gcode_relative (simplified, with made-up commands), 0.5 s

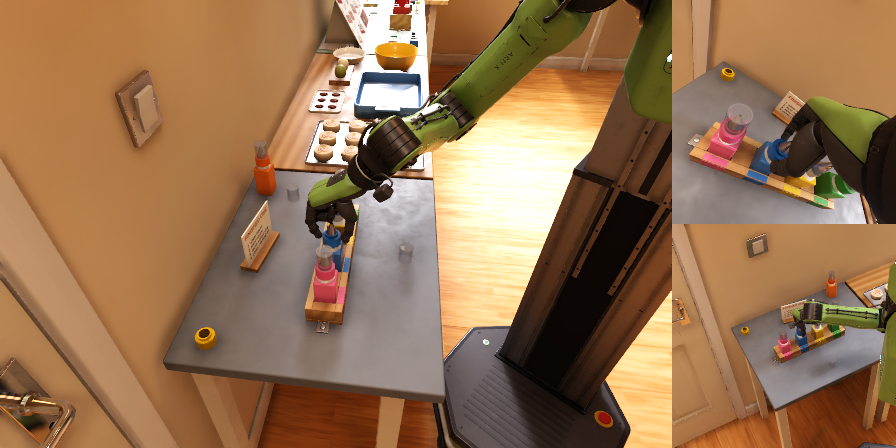R 421 -384 117, 0 0 -100, 50 -86 0, 24, tips 15 19 125, 16 70 126, 6 45 70, -11 41 62. Base. Camera 836 47 657, -54 -54 -65, -70 72 -2

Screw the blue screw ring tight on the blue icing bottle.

G91 G1 X0.0 Y0.0 Z0.0 A0.0 B0.0 C0.0 S1.1
M100 (thumb) -8.4 17.4 -0.5
M100 (index) 9.8 -16.4 -2.7
